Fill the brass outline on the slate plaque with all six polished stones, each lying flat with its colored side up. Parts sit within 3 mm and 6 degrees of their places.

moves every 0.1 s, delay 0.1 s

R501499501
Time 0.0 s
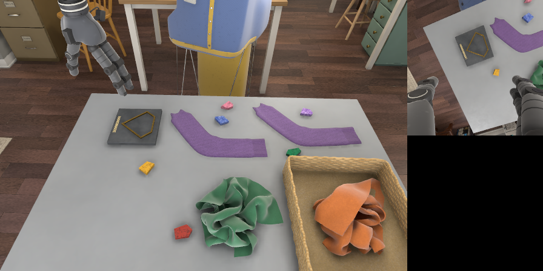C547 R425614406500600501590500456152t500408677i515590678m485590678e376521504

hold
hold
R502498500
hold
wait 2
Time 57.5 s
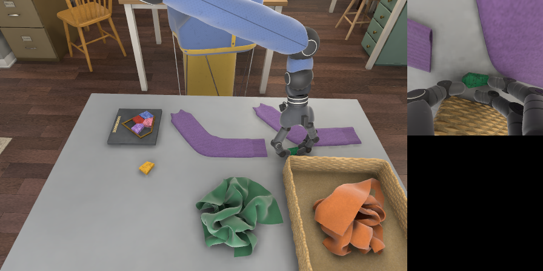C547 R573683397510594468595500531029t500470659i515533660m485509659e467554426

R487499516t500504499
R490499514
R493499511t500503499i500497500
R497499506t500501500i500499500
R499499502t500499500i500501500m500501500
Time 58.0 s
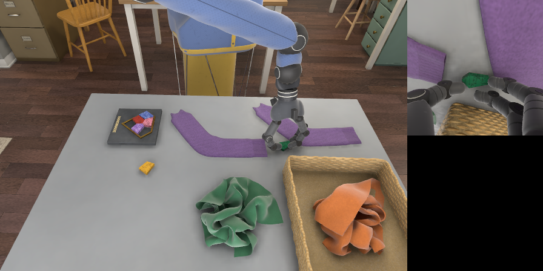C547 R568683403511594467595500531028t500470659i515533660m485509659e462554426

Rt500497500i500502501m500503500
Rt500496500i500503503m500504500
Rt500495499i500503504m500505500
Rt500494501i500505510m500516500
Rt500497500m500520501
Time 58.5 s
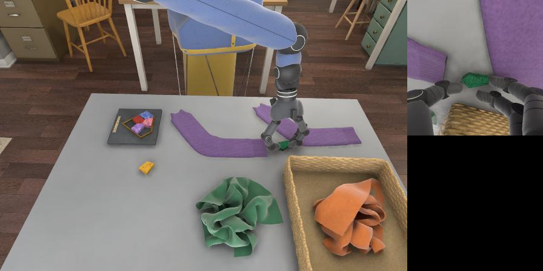C547 R567683403511594467595500531037t500465659i515536663m485513659e461554426

Rt500499500i500505508m500517501
R501503500t500501499i500508507m500511500
R501503500i500511507m500505500
R501500501499501501500i500514508
R500496503i500516507e504495502
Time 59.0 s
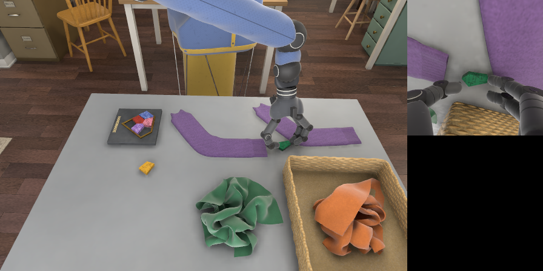C547 R567681404511594468595499531048t500464659i515535670m485534660e460553427

R500493505i500516505e503492503
R500491506i500514503
R501492504i500504499
Rt500500501i500492493
Ri500487490
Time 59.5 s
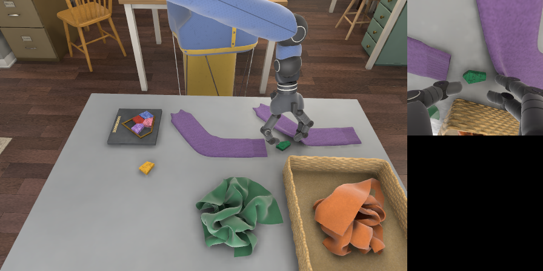C547 R567678405511594467595500531056t500464659i515551676m485534660e461549428

Ri500488488
Rt500501499i500495493
Ri500496494
R500499501500503500500t500500499i500496496m500496500
R500498501505517501500t500502500i500495498m500495500
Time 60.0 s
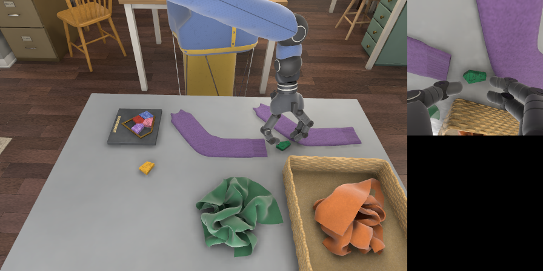C547 R567678405510594467595500530047t500465659i515536662m485534660e461549428

R499497501509532501500t500503500i500495499
R500497501512539500500t500503500i500496500e526497503
R499497501512542499500t500503500e522494504
R498495500511543498500t500503500m500499500e513494503
R497496500511542496500t500500501m500500501e500503499
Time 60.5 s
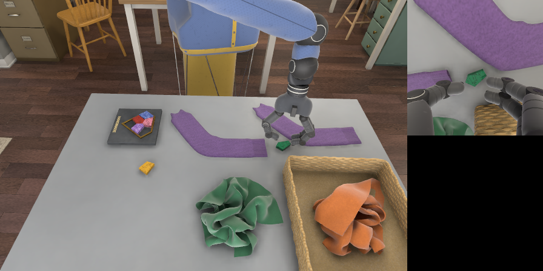C547 R566677405495598483594499467039t500469658i515530660m485529660e470549429

R497495500510540493500t500501500m500500501e484513494
R496496501509535493500m500501500e475521491
R497497500506521495500m500500499e483515494
R500499501502508498500
R502499502500501500500
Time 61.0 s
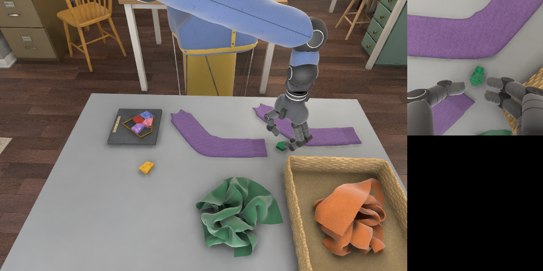C547 R564676405500600500561500421037t500470658i515530660m485529660e463553427

hold
R501500501
R502504500
R503509500
R504512501
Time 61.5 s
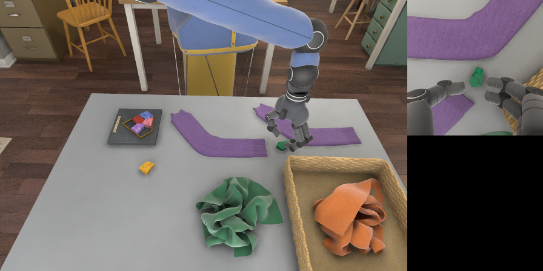C547 R565677405500600500561500421037t500470658i515530660m485529660e464554426

R504512502
R502510501
R501507501
R500504501
hold
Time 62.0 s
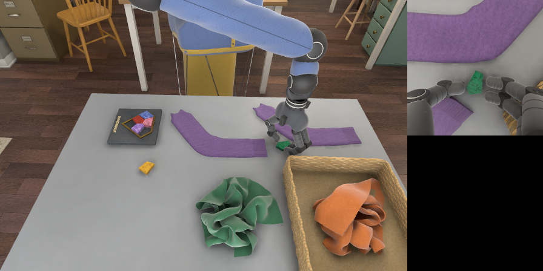C547 R566683405500600500561500421037t500470658i515530660m485529660e465558425

hold
Rt500504500i500496500m500496500
Ri500495500m500495500
Rt500504500i500495500
Rt500503500i500495500m500495500
Ri500495500m500495500
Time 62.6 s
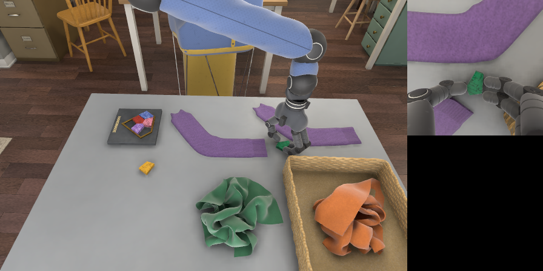C547 R565683405500600500561500421029t500473659i515525660m485525660e465559425

Rt500503500i500495500
Rt500499500i500499500m500499500
Rt500501499i500499499m500499499
Rt500503497i500497498m500497498
Rt500504497
Rt500504498
Rt500505498i500496498m500496498
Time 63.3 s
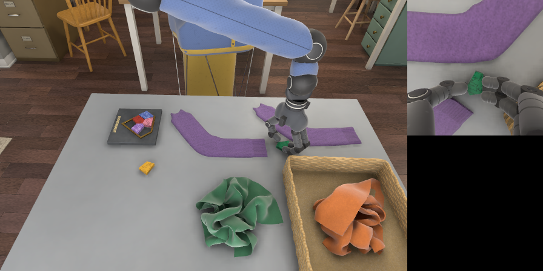C547 R565683405500600500561500421026t500474658i515522660m485522660e465559425

hold
Ri500495498
Rm500496499
R501496501
R501486501
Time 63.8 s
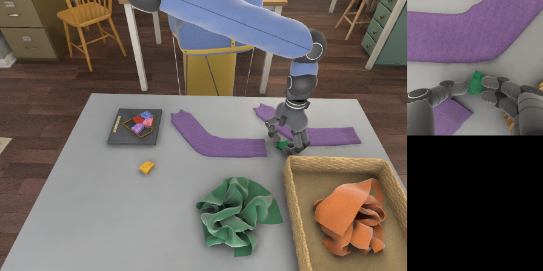C547 R565683405500600500561500421025t500474658i515522660m485522660e465559425

R499474501500497500500
R492463502500484500500e489474507
R483458504500469500500e482464511
R468465505500459500500e470465512
R455476507500454500500e459469513
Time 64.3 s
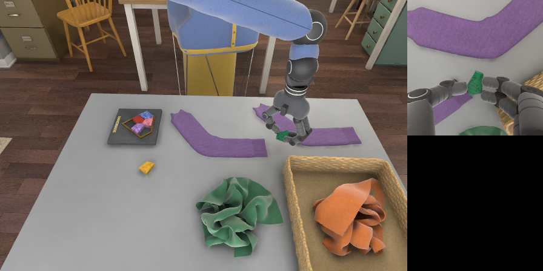C547 R562669406500600500578500438025t500474659i515522660m485522660e460547429

R447486507500453500500e454476513
R444493508500453501500e454481513
R445497508500454501500e455485513
R447498508500454501500e457487514
R448499508501455501500e458489515
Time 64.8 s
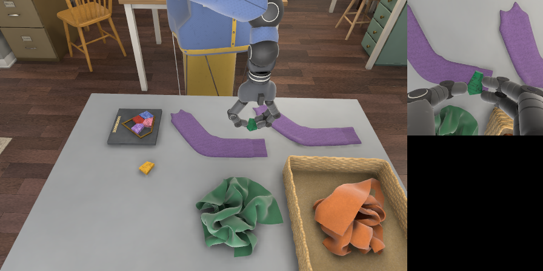C547 R534662410501600499598499520025t500474659i515522660m485522660e435533436

R449499508500456501500e459490516
R449499508500457501500e460490517
R450499508500458501500e462492518
R452499507500459501500e463493519
R452499507500459501500e463495520
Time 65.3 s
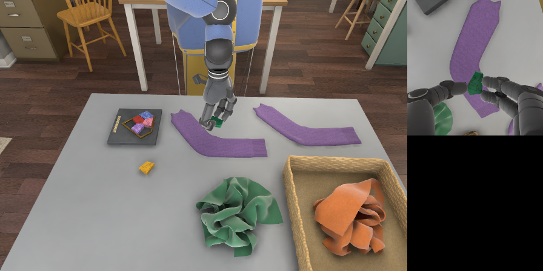C547 R505662414501600500552499586025t500474659i515522660m485522660e412527446

R452498507500459501500e463496521
R452498507499459501500e463497522
R453498507499460501500e464498523
R454499507500460501500e466499523
R454499507500460501500e467500524
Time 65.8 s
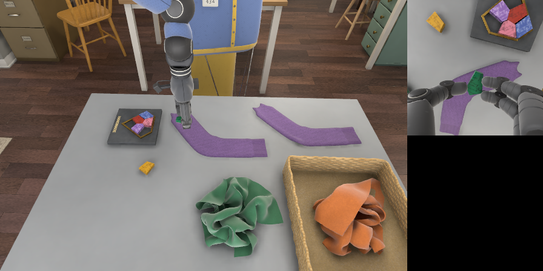C547 R479662417501600500477500597025t500474659i515522660m485522660e391524459

R454499507500460501500e466502524
R455501507499461501500e467505524
R456505507499461501500e469507523
R461510506500468501500e470516517
R473517504500483501500e471533505
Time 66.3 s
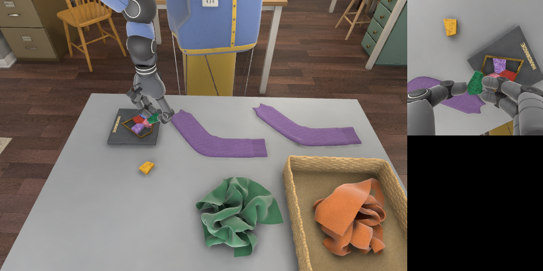C547 R453664421501600500417501556025t500474659i515522660m485522660e372525473

R485522502e475542496
R494522501e484539491
R499516501e491528492
Re496514496
hold
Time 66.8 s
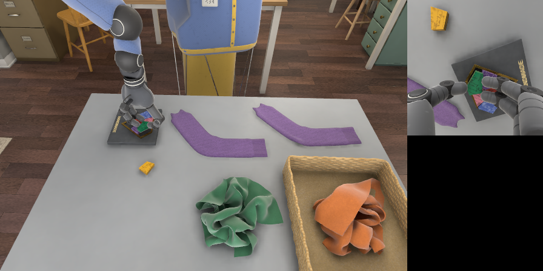C547 R445674421500600501410500543025t500474659i515522660m485522660e361542473

hold
R501499501
hold
Rm500495498
hold
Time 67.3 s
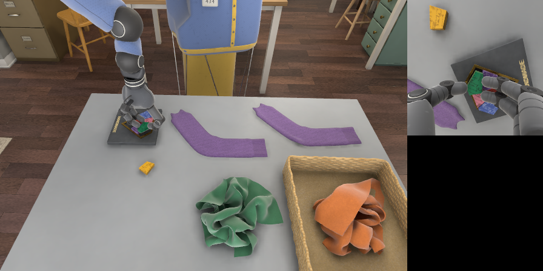C547 R445675422500600500410500543025t500474659i515522660m485522660e361543473

R502498500
hold
hold
hold
hold
R500499501500499500500e496509500
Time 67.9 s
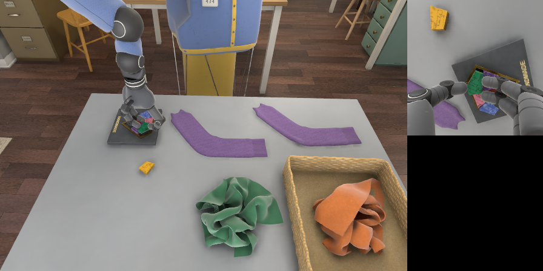C547 R445675421500600500410500543025t500474659i515521660m485522660e361543472

R500501500500498500500e494514499
R500503500e494516498
R500503501e495515498
R500502503e493515500
R499502504e492515501
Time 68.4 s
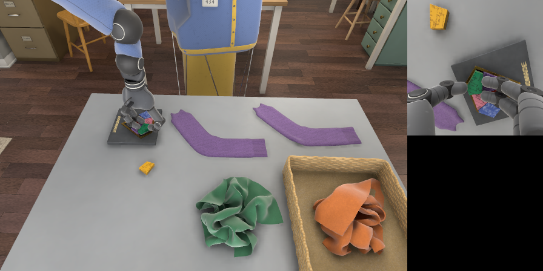C547 R445676421500600501409500541025t500474659i515521660m485522660e359548472

R499502502e494515500
R500502501e496512499
Re497507500
Rt500503499i500498499m500497499
Rt500501500i500499500m500499500
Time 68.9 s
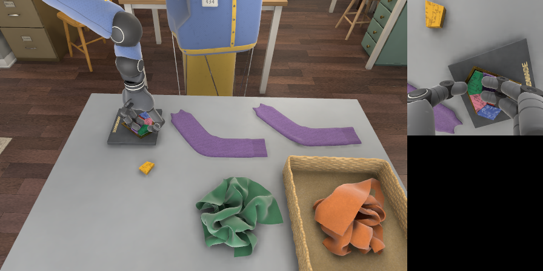C547 R444678421500600500409500541025t500474659i515521660m485522660e357553472

Rt500499500i500501500m500501500
Rt500497500i500503500m500503500
hold
Rt500499500i500504500m500503500
Rm500502500
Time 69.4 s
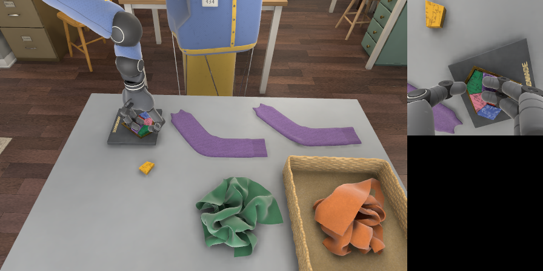C547 R444678422500600500409500541030t500472659i515523660m485524660e356553472

Rt500501500
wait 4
R501498501
hold
hold
hold
R501488500499501501500
R502478495499502501500t500498500i500502500m500503500
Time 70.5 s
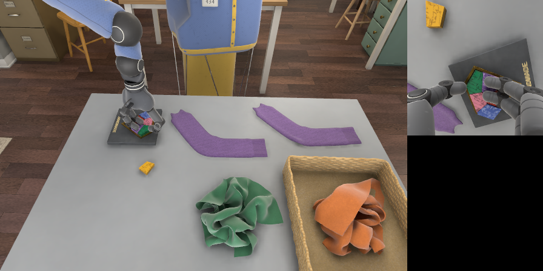C547 R444677422500600500409500542031t500472659i515526660m485526660e356553472

R504477481500505500500
R506482465500507500500i500502500e517491487
R509490453500508501500e524491479
R510495448500508501500e528495475
R509498451500508500500e526500476
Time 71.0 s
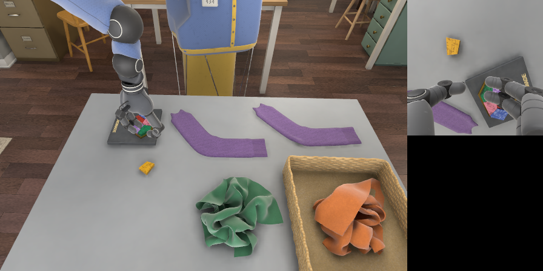C547 R447669405499600500414499551036t500470659i515528660m485528660e363548467

R508500456499508500500e523502479
R506503464498507500500e519505482
R505508472499505500500e516507484
R504512484
R502514495499501500500
